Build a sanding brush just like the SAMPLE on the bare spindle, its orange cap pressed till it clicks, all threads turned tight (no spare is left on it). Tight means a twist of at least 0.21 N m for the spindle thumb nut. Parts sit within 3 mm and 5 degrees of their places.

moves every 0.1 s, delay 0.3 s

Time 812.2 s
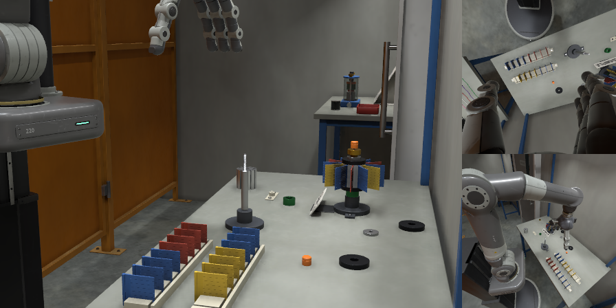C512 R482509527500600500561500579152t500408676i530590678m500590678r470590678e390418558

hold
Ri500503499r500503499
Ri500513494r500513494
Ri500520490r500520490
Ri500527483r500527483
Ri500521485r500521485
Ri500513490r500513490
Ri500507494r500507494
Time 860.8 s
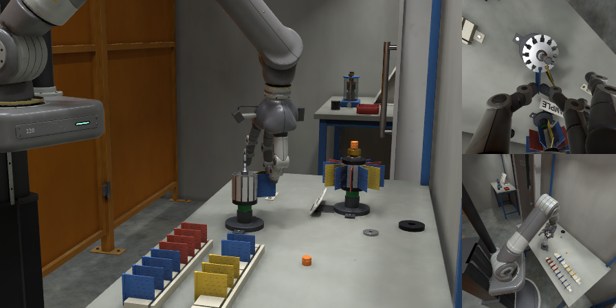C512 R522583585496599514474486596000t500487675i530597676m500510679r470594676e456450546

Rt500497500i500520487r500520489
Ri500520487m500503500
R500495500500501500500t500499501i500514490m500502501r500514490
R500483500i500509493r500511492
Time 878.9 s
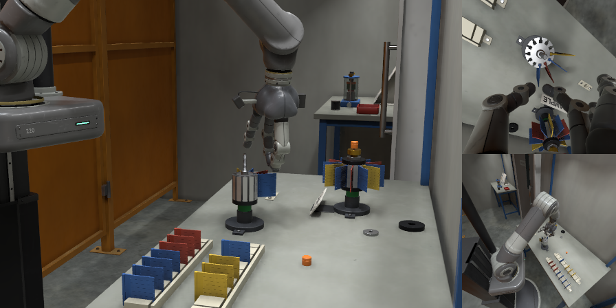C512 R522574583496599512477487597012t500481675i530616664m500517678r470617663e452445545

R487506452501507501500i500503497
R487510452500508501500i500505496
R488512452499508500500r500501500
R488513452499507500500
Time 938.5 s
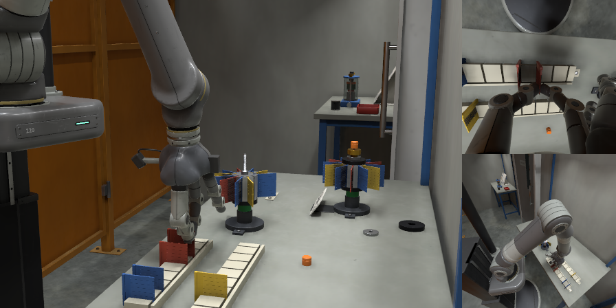C512 R479596523504599512525487596000t500490675i530611667m500510678r470610669e431439517

R523468528i500493504
R527474533i500494503
R529479535501500501500i500494503e509498520
R530483536e512501517
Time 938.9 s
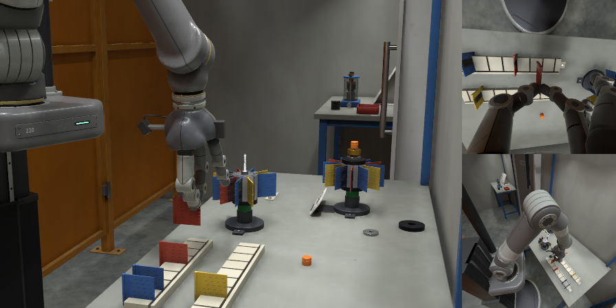C512 R483580528504599512525487596000t500490675i530602672m500510678r470603674e422431525

R531485538
R531487537
R531488537500500500500
R531489538
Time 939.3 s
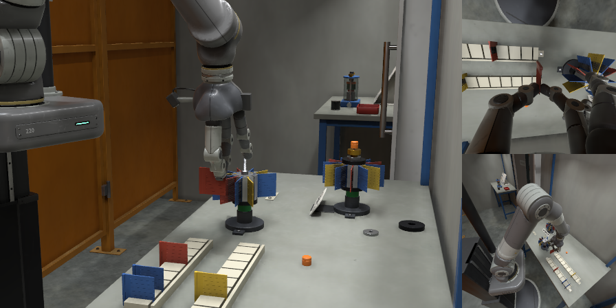C512 R496570544503599513526487596000t500490675i530595676m500510678r470603674e425430534

R531489538
R530492536
R527499533
R521506525
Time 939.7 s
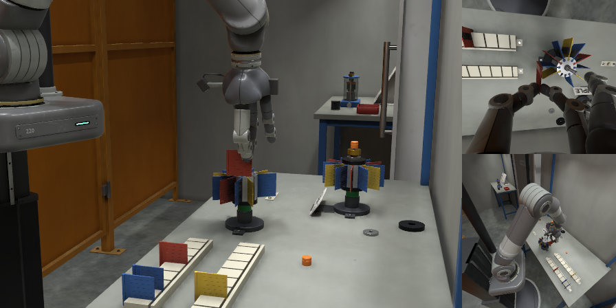C512 R509564560503599512526487596000t500490675i530595676m500510678r470603674e433432539

R512511514
R505511505
R501505502
hold
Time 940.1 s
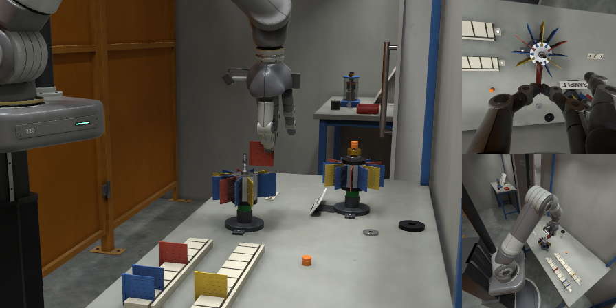C512 R521564575502599512526488596000t500490675i530595676m500510678r470603674e442437544

hold
hold
R500504498501500499500
R499508498501501499500
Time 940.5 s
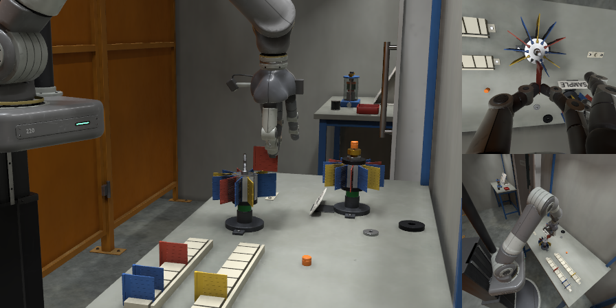C512 R522566577503599512526487596000t500490675i530595676m500510678r470603674e444439545

R499508499
R500506500
R500506500
R500505500
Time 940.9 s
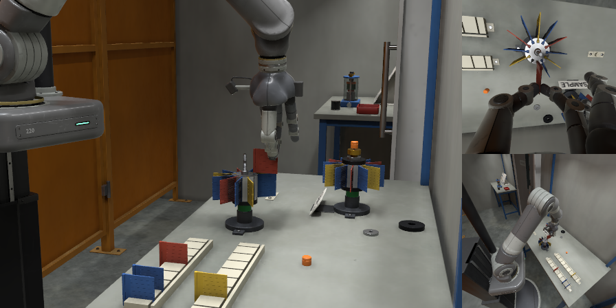C512 R522568576504599513526486595000t500490675i530595676m500510678r470603674e445439544

R499503500
hold
hold
hold
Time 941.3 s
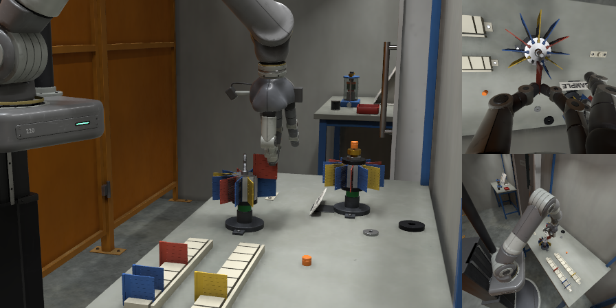C512 R522571576504599513526486595000t500490675i530595676m500510678r470603674e446440544

R500509499
R500519499
R501524500
R500523500
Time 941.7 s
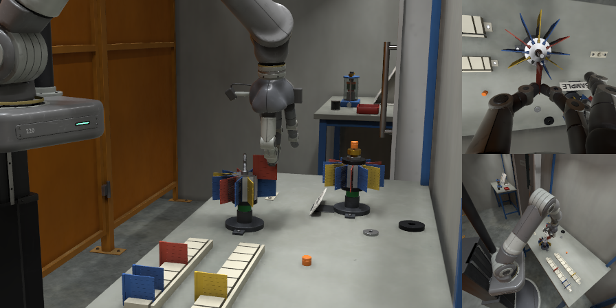C512 R522571576504599513526486595000t500490675i530595676m500510678r470603674e446440544

R499517500
R500510501500498499500
R501504505500491499500
R502501509500484500500
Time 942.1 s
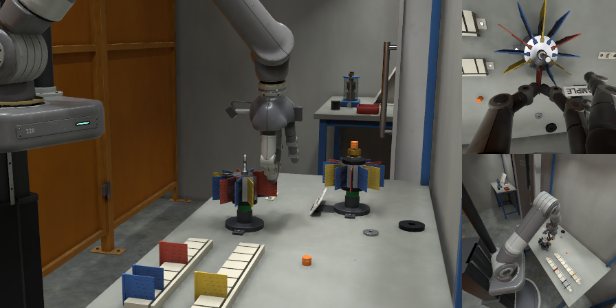C512 R522582576503599513527486595000t500490675i530595676m500510678r470602674e451445543

R502500511500480500500
R501500512500479500500
R500500512500480500500
R499500512500480500500
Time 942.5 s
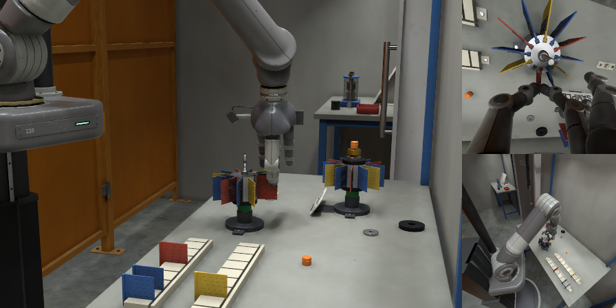C512 R523583579502599514510486599000t500490675i530595676m500510678r470602674e453447542

R499501512500480500500
R498500511500482500500
R499500504500493500500
R500500498500504500500t500513494m500477488r500504497
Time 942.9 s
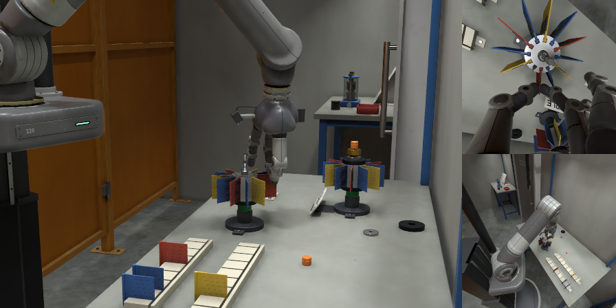C512 R523583584497599514478486596000t500490675i530595676m500510678r470602674e456451542

Rt500504498m500492497r500502499
R500499499t500499500m500501500r500501500
Rt500498500m500502500
Rt500497500m500503500
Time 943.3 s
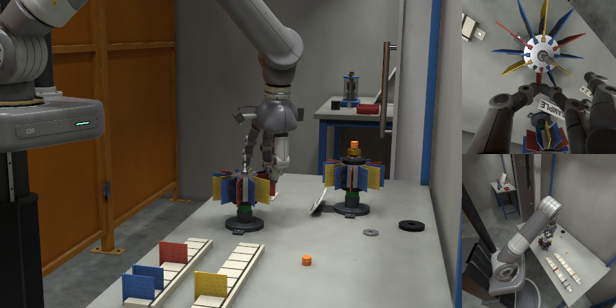C512 R522583585496599513470486595000t500490675i530595676m500510678r470602674e457452542

Rt500496500m500503500r500499500
Rt500494500i500514493m500505500r500511493
Ri500520489m500503500r500517488
Ri500522486r500517488
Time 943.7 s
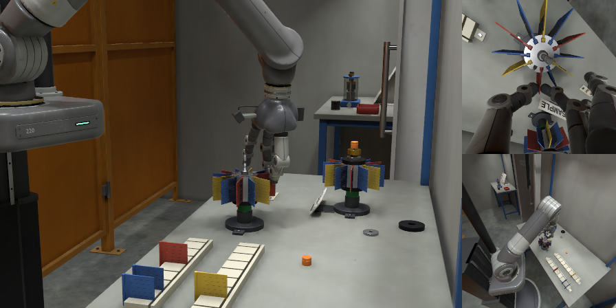C512 R522583585496599513471486595003t500487676i530595676m500513678r470602674e457451542

R500496500t500498500i500516489m500501500r500510492
R500483499500501500500i500511492r500509493
R498470496500502500500t500499500i500506495r500505496
R492467487500504500500r500504496
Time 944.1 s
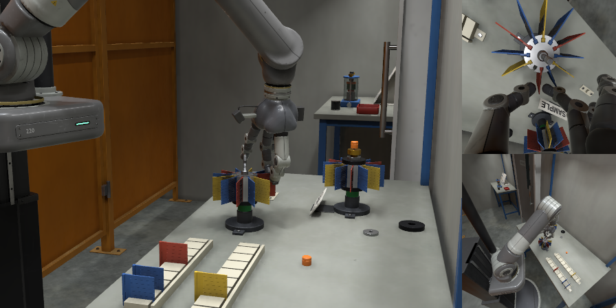C512 R522583585496599513471486595011t500482676i530616664m500516678r470617664e457451542

R486472475500505500500i500502498
R480484463500506500500i500503497
R476495455500507501500
R474504453500507501500
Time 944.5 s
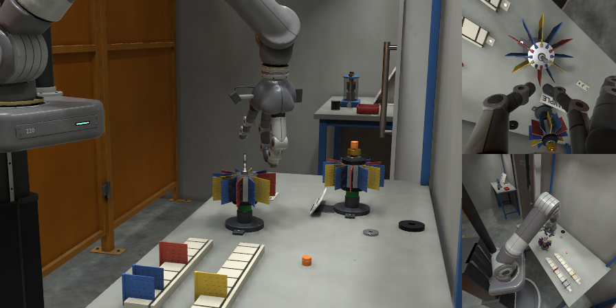C512 R520571581497599513475487596013t500481676i530622660m500517678r470623658e451445541

R474509453500507500500i500504496
R474511453500507501500
R475512453500507501500
R475513453500507500500
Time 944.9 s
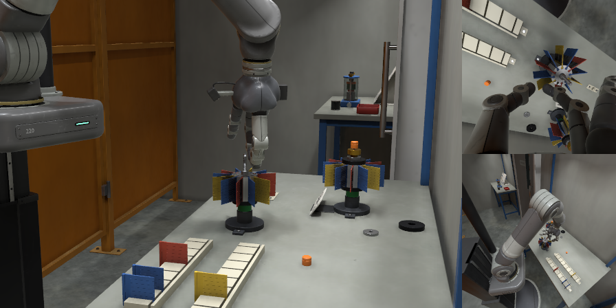C512 R510569562499599514485486598013t500481676i530622660m500517678r470625657e439438534

R475513454499507500500i500503497
R475513454499507501500
R475513454500507501500i500504496
R475513454500507500500e489501485
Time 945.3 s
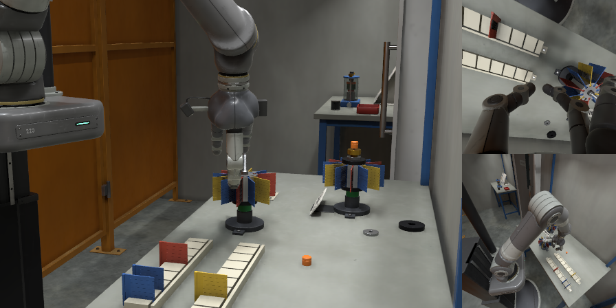C512 R499575540500599514496486599013t500481676i530622659m500517678r470625657e431435526

R474513453499507500500
R475512454499507500500
R475513454500507500500
R475513453500507500500
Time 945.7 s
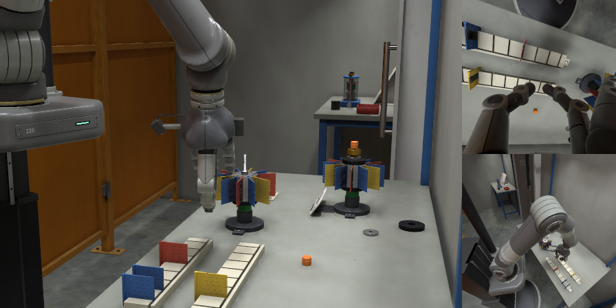C512 R488581520501599514507486599013t500481676i530621660m500517678r470625657e425436519

R475513454499507500500
R477513458499506501500
R480513465499505501500
R487513475499504500500
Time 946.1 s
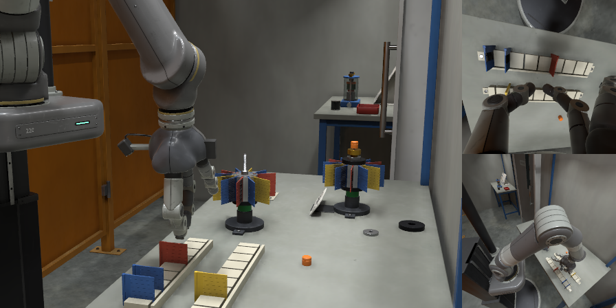C512 R477587499503599514518486597013t500481676i530621660m500517678r470625657e419438509

R493512486499503500500
hold
R499502500
R499500501500500500500
